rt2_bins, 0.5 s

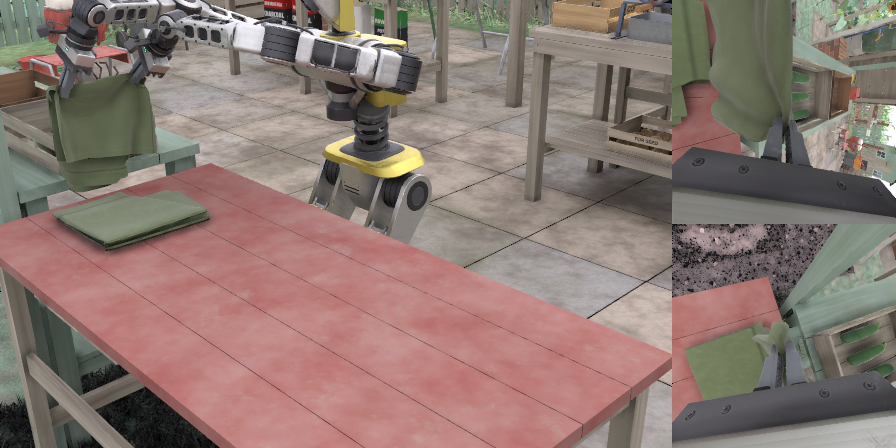R 652 -310 1118, 32 -31 -90, -10 -95 29, 7. L 461 -311 1119, 21 -71 -67, -21 -70 68, 7. Base. Camera 1432 1597 1609, -59 -70 -40, -75 66 -3

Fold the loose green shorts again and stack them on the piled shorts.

0 136 129 112 129 126 127 243 137 129 111 126 124 129 241 128 128 128
